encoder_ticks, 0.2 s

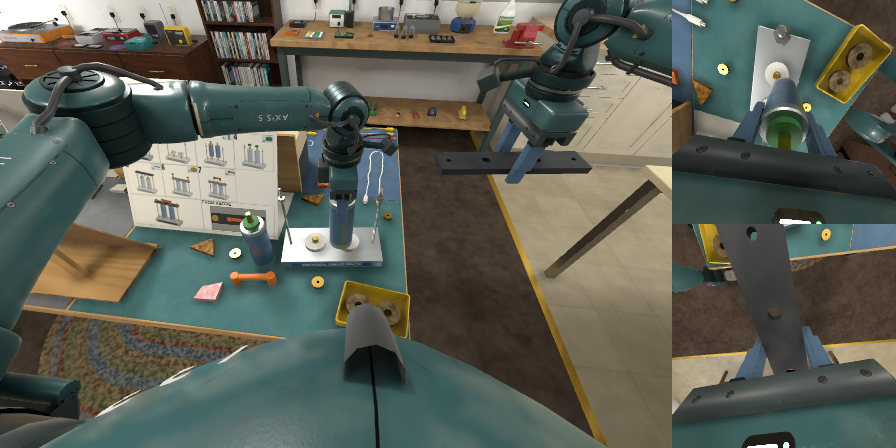R joints 102 45 -92 89 -82 97 -53, 507 -246 1104, 0 -1 -100, 99 11 0, 47. L joints 92 16 -99 81 -87 82 -19, 496 36 985, -1 1 -100, -99 -11 1, 53. Torso joints 453. Base. Head 6 49. Camera 107 8 1378, 66 7 -75, 10 -99 0
3206,2565,1004,3059,1111,3150,1448,47,3095,2230,921,2974,1062,2984,1837,53,453,0,0,2048,2114,2603

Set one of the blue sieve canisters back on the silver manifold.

3206,2565,1004,3060,1112,3151,1449,36,3082,2182,922,2888,1059,2980,1800,42,453,0,0,2048,2114,2603
